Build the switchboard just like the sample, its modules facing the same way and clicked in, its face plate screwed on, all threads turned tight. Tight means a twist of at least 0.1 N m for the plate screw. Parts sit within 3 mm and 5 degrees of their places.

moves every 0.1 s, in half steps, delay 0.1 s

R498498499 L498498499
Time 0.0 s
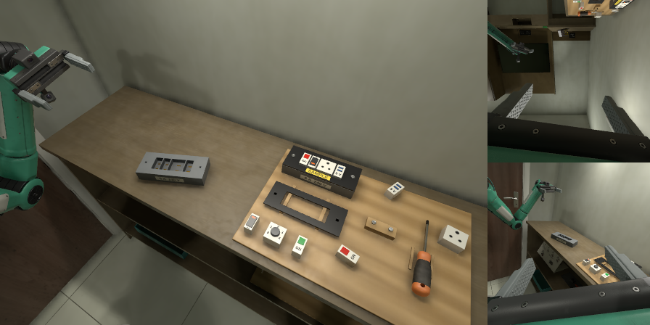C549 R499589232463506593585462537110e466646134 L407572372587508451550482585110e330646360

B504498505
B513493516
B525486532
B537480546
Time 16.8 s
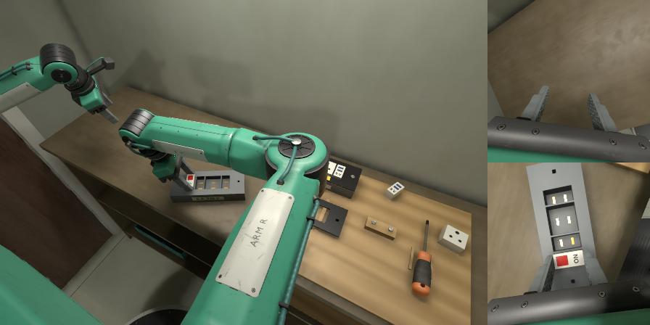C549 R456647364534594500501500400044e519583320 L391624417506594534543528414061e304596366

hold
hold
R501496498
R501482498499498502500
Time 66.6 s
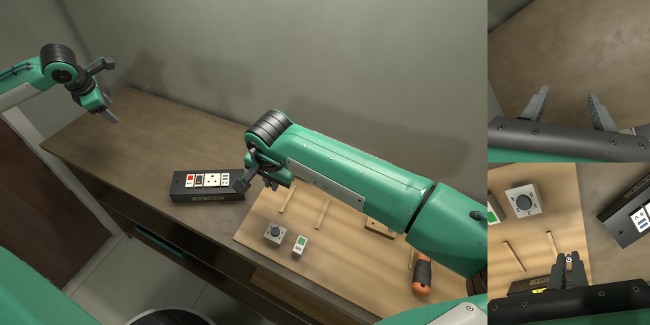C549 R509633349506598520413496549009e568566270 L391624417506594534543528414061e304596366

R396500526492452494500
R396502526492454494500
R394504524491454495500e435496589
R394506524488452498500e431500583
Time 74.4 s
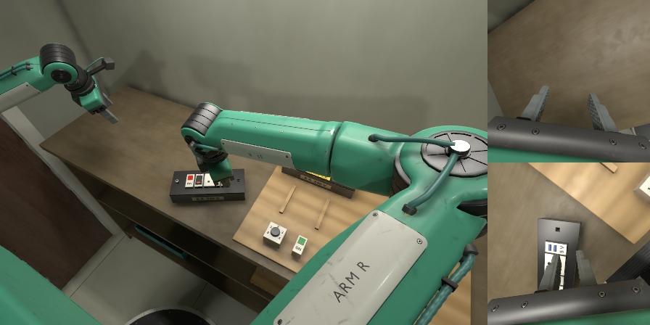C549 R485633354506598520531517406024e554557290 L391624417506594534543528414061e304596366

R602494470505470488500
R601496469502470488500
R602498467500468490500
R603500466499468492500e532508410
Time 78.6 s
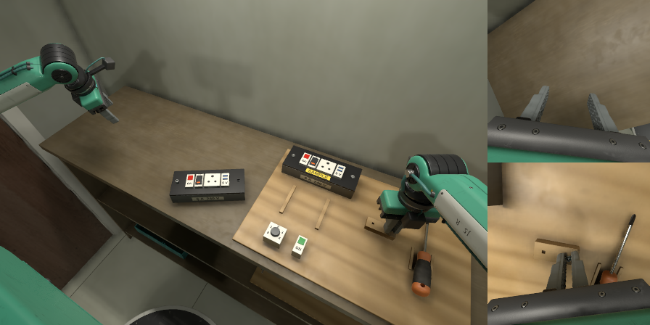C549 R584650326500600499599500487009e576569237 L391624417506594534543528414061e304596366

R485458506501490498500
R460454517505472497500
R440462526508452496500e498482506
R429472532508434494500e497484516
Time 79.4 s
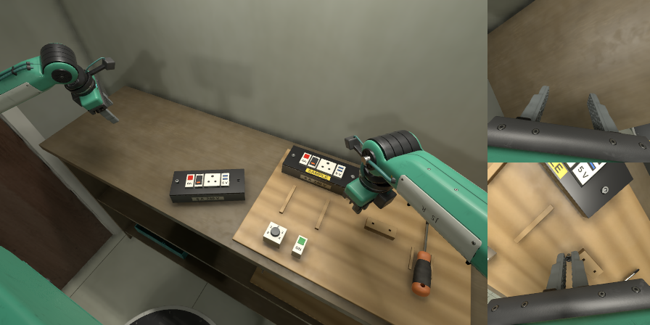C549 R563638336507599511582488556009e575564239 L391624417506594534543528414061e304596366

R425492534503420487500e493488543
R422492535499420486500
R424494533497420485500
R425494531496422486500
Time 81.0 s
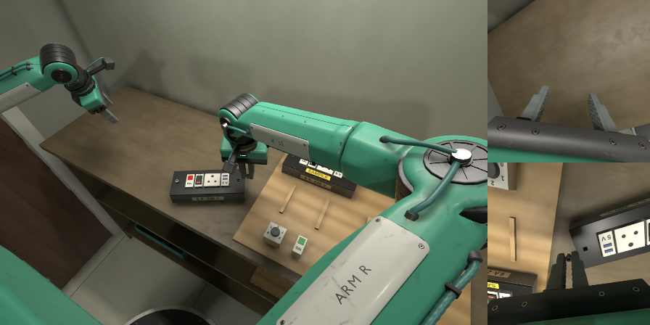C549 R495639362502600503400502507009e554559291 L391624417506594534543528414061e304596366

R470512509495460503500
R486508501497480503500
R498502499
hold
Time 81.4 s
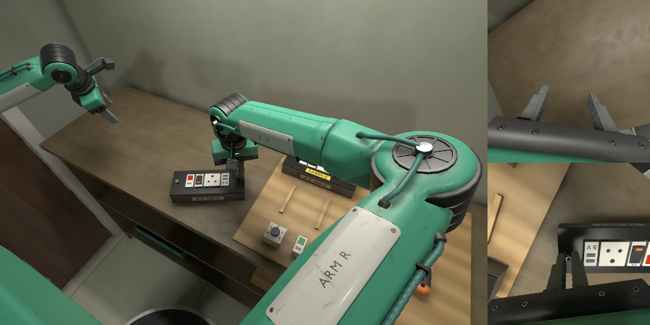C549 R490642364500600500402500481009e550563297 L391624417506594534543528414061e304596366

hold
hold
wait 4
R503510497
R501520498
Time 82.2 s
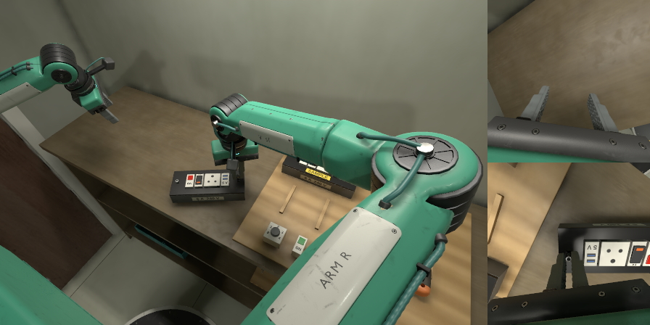C549 R490642364500600500402500482009e550563297 L391624417506594534543528414061e304596366

R500520497
R500512497
R500504497
hold
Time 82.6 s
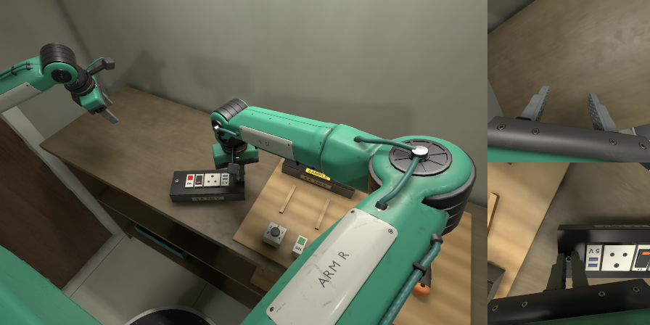C549 R490645364500600500402500482009e550565297 L391624417506594534543528414061e304596366

hold
R500504497501544498500e492492506
R500504497501590498500
R500504497501606498500
R500504497502608501500
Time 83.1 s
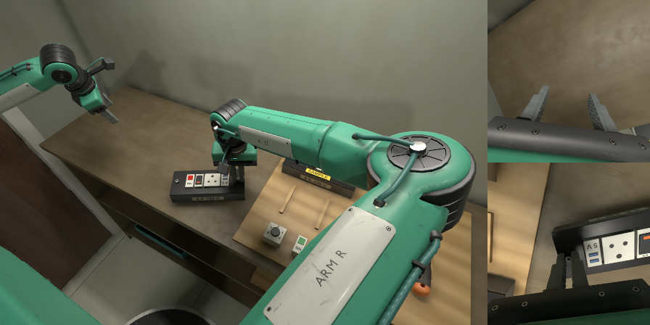C549 R490645364501600500401501514009e549563298 L391624417506594534543528414061e304597366

R500504497502610501500e497494503
R500502497503610500500
R500502497501610498500
R500502497501610498500e493492505
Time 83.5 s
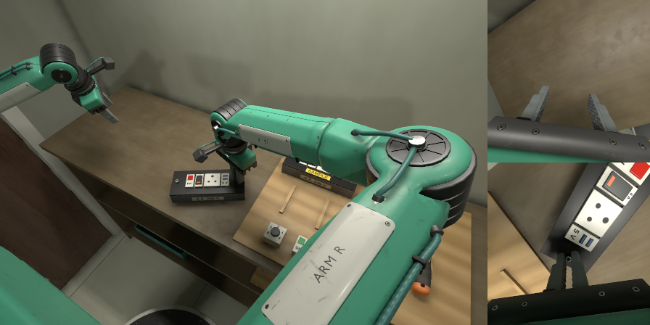C549 R490645364500600500442500581009e549561298 L391624417506594534543528414061e304596366

R500502497503608500500
R500502497503610500500e492486504
R500502497503610500500
R500502497503608500500
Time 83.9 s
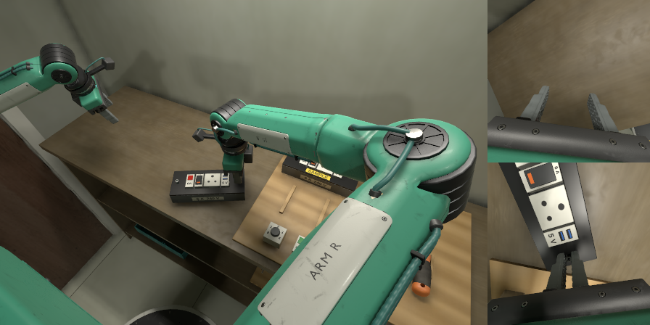C549 R490645364501600500520500598009e547558298 L391624417506594534543528414061e304596366

R500502497503608500500
R500502497503610500500e489484507
R500502497503610500500
R500502497501610498500
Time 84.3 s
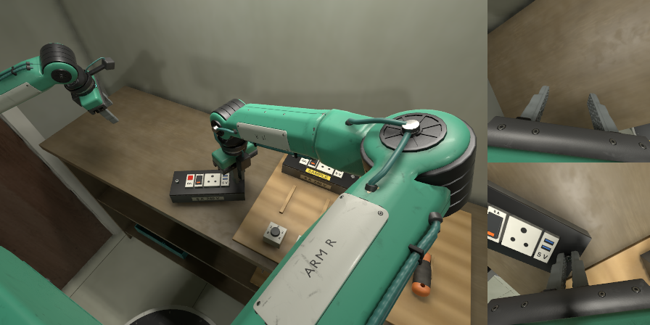C549 R490645364500600500585500553009e546555299 L391624417506594534543528414061e304596366

R500502497500608500500
R500502497503608500500e491486505
R500502497503608500500
R500502497501610498500e486482507
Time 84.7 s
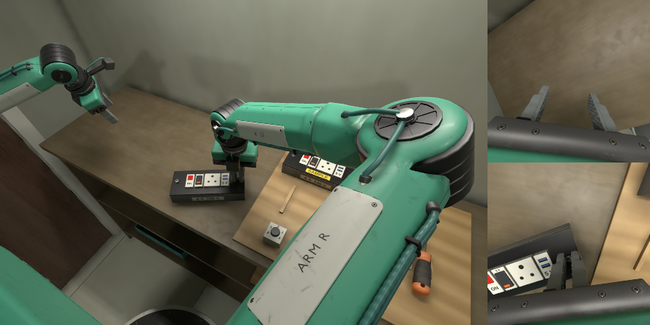C549 R490645364500600500597500475009e544552299 L391624417506594534543528414061e304596366

R500502497500610500500
R500502497503610500500e484480507
R500502497501608498500
R501502498500608500500e480478509
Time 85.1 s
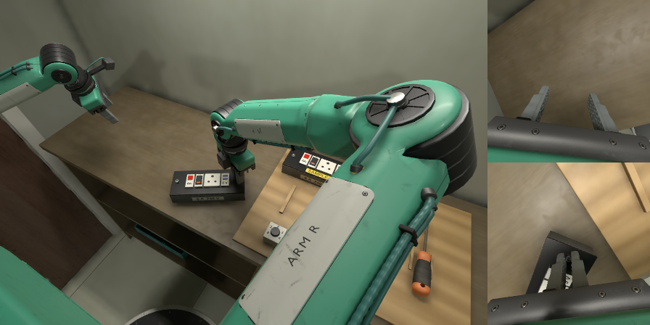C549 R490645364500600500547500412009e542547300 L391624417506594534543528414061e304596366

R501502498502608501500
R501502498503602500500
R501498498501564498500
R501494498500524500500
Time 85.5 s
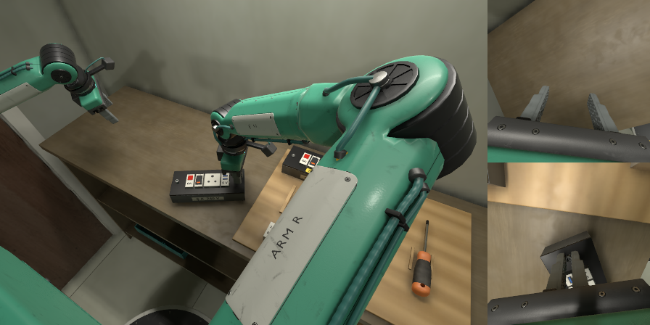C549 R490646364500600500471500404009e538542301 L391624417506594534543528414061e304596366

hold
hold
hold
R501496498
R501498498501500498515
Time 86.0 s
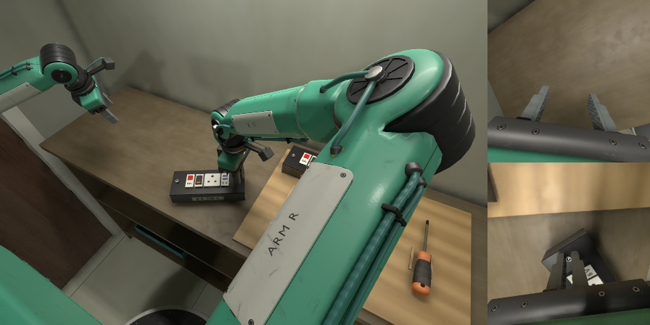C549 R490646364500600499461499408009e537541301 L391624417506594534543528414061e304596366

hold
R501500498
R500500497
R501496496
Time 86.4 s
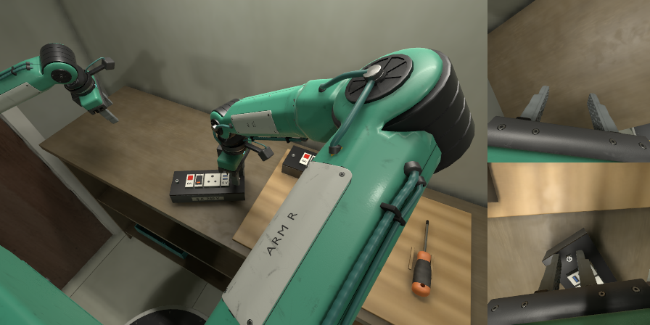C549 R490646364501600500461500408024e537541301 L391624417506594534543528414061e304596366

R505476494502498501500
R517456488503496500507
R547450471507488495500
R574458457509478492505
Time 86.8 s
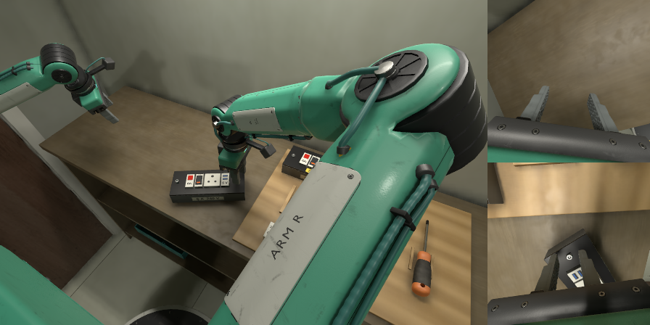C549 R492641363501600501462501407031e539538298 L391624417506594534543528414061e304596366

R590468450510470490500e562490419
R594478448513464487506e580522406
R597484448513462485500e588550399
R597488448511464483504e573544399
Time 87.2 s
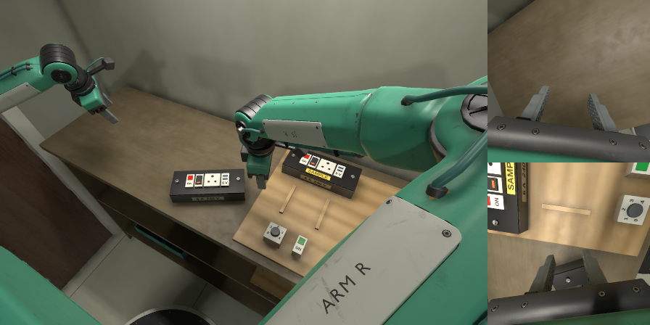C549 R510634354507599510484511402042e553536280 L391624417506594534543528414061e304596366

R596490447510464485500e562544396
R593490447507464485500e552544395
R596494447504464485500e545552395
R594496445503464484500e534546396
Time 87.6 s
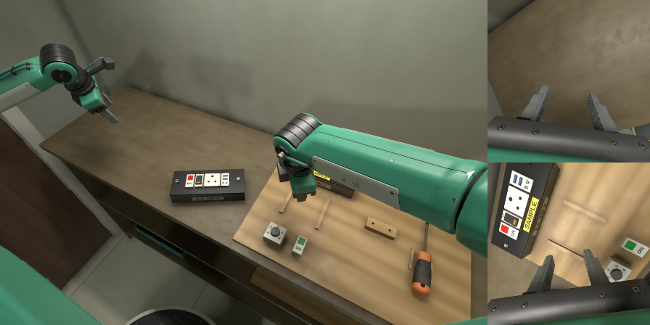C549 R531631344514597521513520403046e568546256 L391624417506594534543528414061e304596366

R595500444501464486500e523536397
R593498447499464486500e518548403
R593500444496464486500
R593504444496464489500
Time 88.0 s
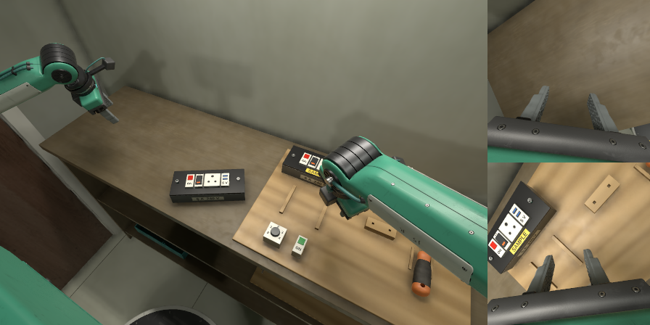C549 R552631333517595527541518411046e574556233 L391624417506594534543528414061e304596366

R593506444495464491500
R593508444492464491500
R590510444489464491500
R590512444489464491500
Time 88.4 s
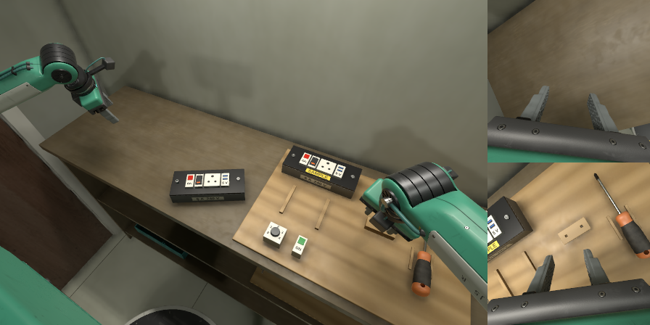C549 R573632321517594529565511425046e575564215 L391624417506594534543528414061e304596366

R586516446491466492500
R580522450491468495500
R559526463493474496500
R535526477495482496500
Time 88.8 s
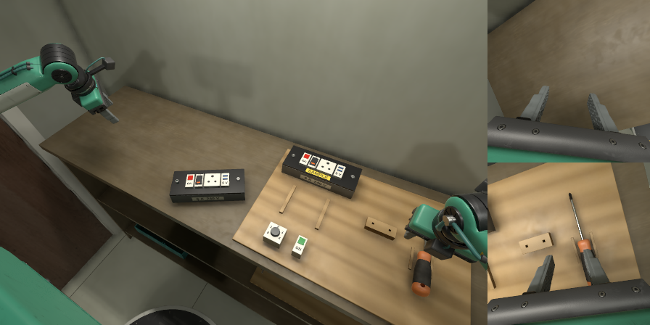C549 R593637311515595526582503443046e573569205 L391624417506594534543528414061e304596366

R515518489497490497500
R504504495
hold
hold
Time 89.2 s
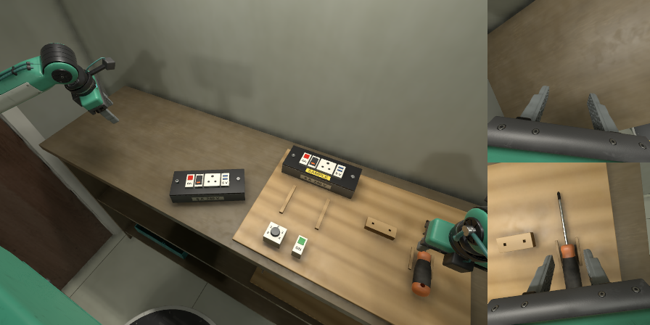C549 R598641308514596525587500451046e573571204 L391624417506594534543528414061e304596366

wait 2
R497498500
R494498501
hold
R498498499
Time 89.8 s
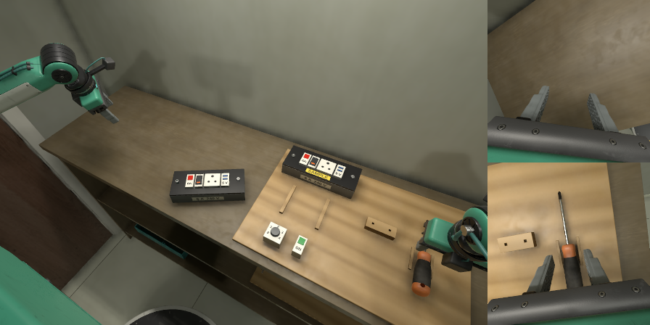C549 R597641308514596525587500450046e573570204 L391624417506594534543528414061e304596366

hold
R498500499
R499518502
R502538504
R503544505
R502538504
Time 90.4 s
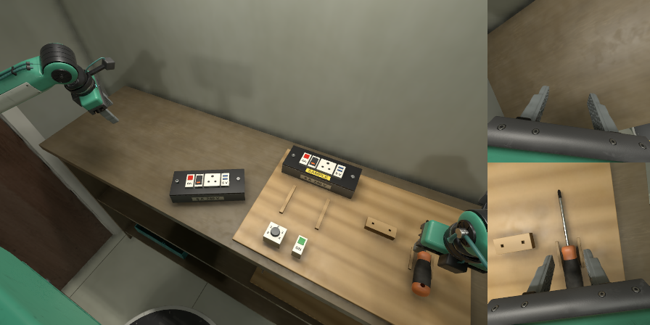C549 R598645309514596525587500450046e574571205 L391624417506594534543528414061e304596366

R500526503
R500518500
R498508499
R498502499
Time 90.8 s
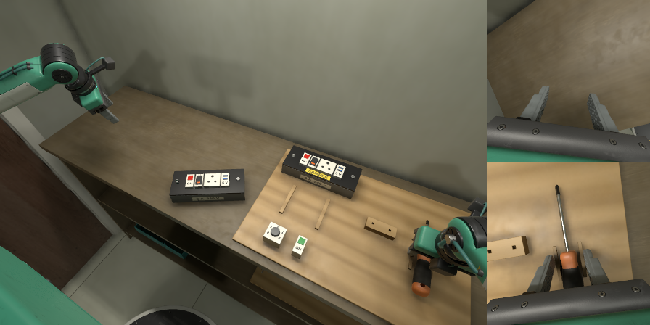C549 R598652310514596525587500450046e574572208 L391624417506594534543528414061e304596366

hold
R498498499500500500468
hold
hold
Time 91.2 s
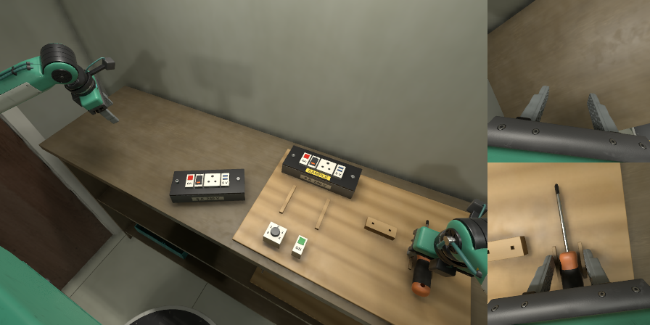C549 R598652310514596525587500450041e574572208 L391624417506594534543528414061e304596366

hold
hold
hold
R497474500 L520490482497498497500
R492450501502504501500 L544480466494496495500
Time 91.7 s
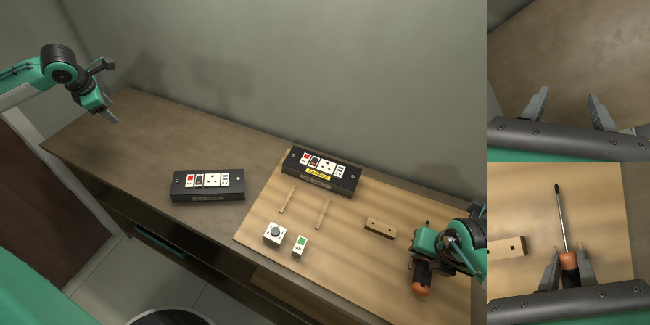C549 R598652309514596525587500450026e574572208 L392624417506594534543528414061e304596366

R475434505504514508500 L563470451490492490500
R456428513504524517500 L578466440487490487500
R436432518504534527500 L585464435485490487500
R425440521505542532500 L586462436482490488500e571486543
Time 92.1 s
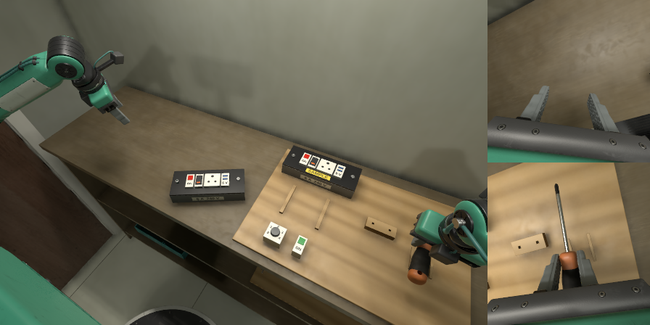C549 R591638311509596525579509440026e574571206 L407618406512596527550517415061e314599372

R420448522503546534500 L586462436482490488500e565460541
R417452522502548535500 L585462435483488486500e564468535
R413456524499548536500 L586464433483488486500e567470532
R412458526496546536500 L587466435482490488500e577476529
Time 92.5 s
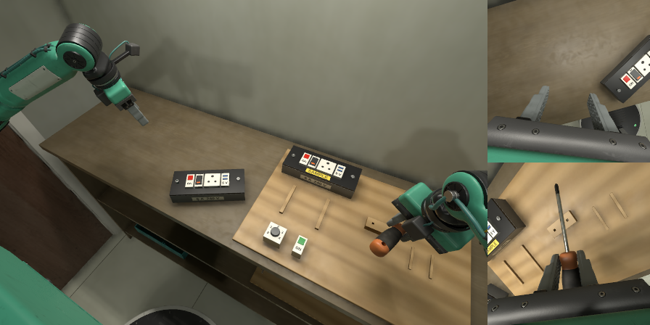C549 R574627316493596526549526417026e574568208 L427610393520597516559501419061e329595381

R409460526496546536500 L587464435482490488500
R410464524494546536500 L586464436482488488500
R410466524491546536500e503480531 L585464435482490488500
R409466526491546536500e502476533 L585466435480490489500
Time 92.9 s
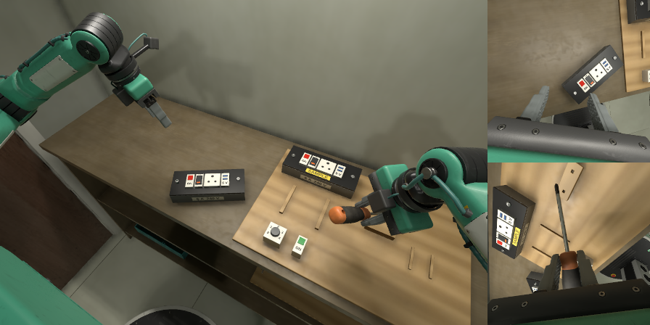C549 R554619321476593527509530405026e575565213 L447602379527596505565486425061e347591387

R407466525488544537500 L586468433480490489500
R410468524485542537500 L587466435480490489500
R413472524484542536500 L586468436480490489500
R420476522483540533500 L586468436480488489500
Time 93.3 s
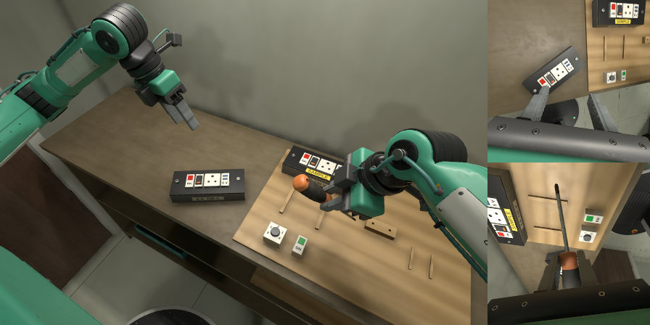C549 R535613326460587527471516406026e575561219 L467595366535593494568470434061e368590389

R436484518487528525500 L585470435480490489500
R454492512490518518500 L587470432481490492500
R475496505495510509500 L589472433481490492500
L587476435479490491500
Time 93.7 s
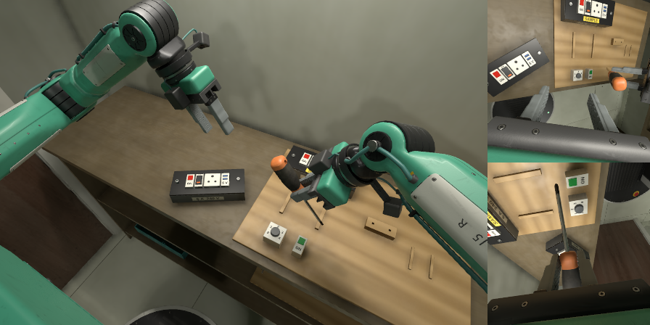C549 R523610329451583527452500412026e575559224 L487589352542589483571457445061e387589388

L586482436479490491500
L580490441481490492500e566506474
L562500453485494493500e549506478
L541508469491496495500
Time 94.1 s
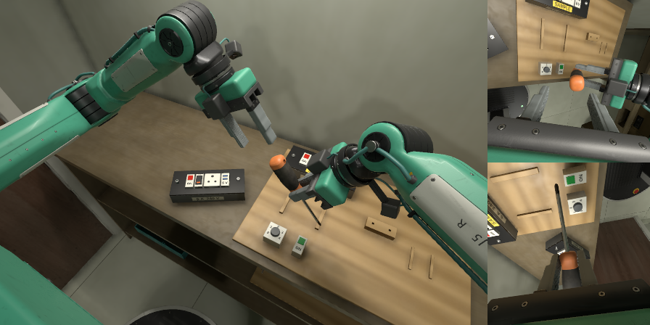C549 R522610329450582527451500413026e575559225 L506586339548584474572445457061e405589382

L520508485
hold
L496498499498500499500
L496498499
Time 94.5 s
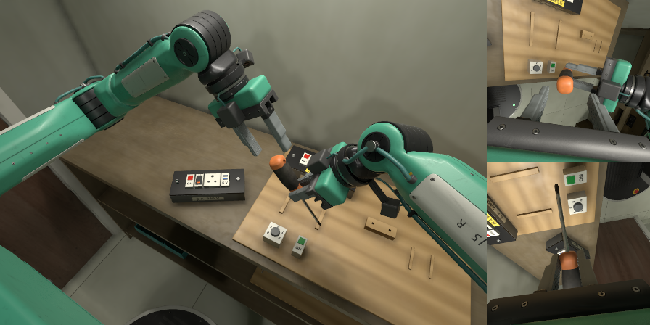C549 R522610329450582527451500413026e575559225 L511588336550582472572443460061e409590380

L498502499500500500496
L507518495501500498500
L515538491
L523548488
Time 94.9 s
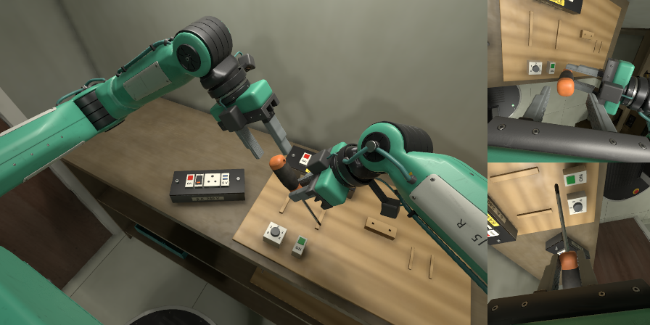C549 R522610329450582527451500413026e575559225 L512591336550582472571443460057e409592380

L526550485500498500500
L523542485
L517532488
L512524489
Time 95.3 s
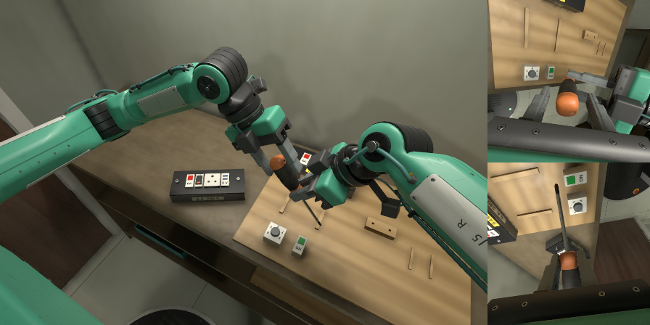C549 R522610329450582527451500413026e575559225 L518601333550582472572443460057e412597377

L508516491
L504508495
hold
hold
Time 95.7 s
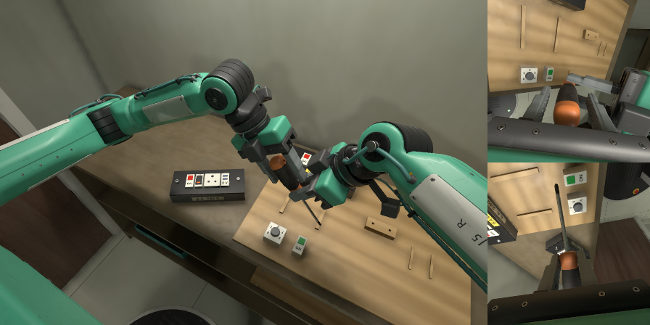C549 R522610329450582527451500413026e575559225 L520605332550582473572443460057e414600376

L496498499498500499462
hold
hold
L497496500
